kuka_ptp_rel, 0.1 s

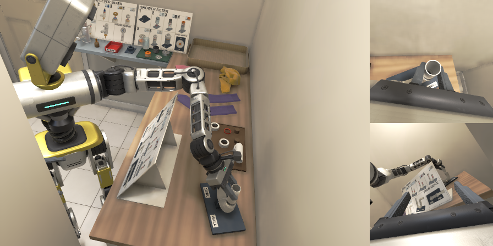R joints -49 10 -2 128 -60 59 -88, 216 -59 136, 46 85 26, 85 -34 -41, 110. L joints 106 62 -119 93 -129 61 82, 578 444 182, 58 40 -71, 57 -82 0, 31. Torso joints 473. Base. Camera 878 -15 923, -61 43 -67, 50 86 10

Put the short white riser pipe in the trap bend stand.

L: PTP_REL {A1 -0.50, A2 -0.04, A3 -0.05, A4 -0.01, A5 -0.46, A6 -0.28, A7 0.48}
L: GRIP(20.8)
